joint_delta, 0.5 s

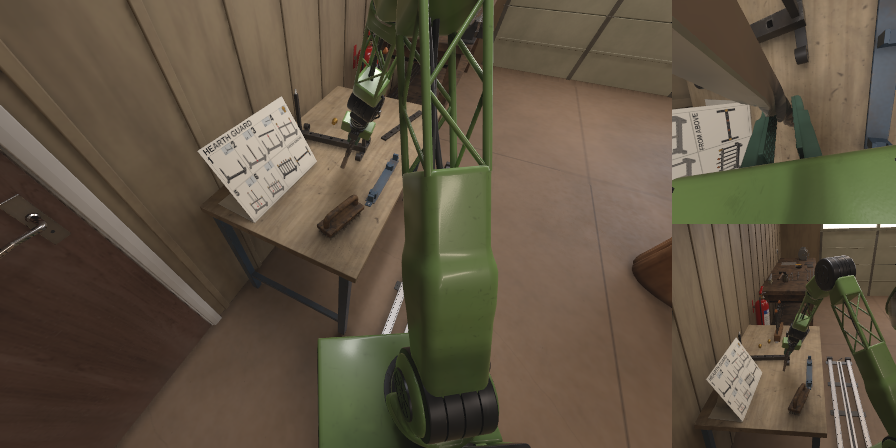R joints -4 37 112 43 3 -14, 902 72 892, 47 7 -88, -34 -90 -26, 20. Torso joints 573. Base. Camera 16 191 1487, 62 -4 -78, -6 -100 0

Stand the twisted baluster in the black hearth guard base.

R433500515610298406480 B500500500
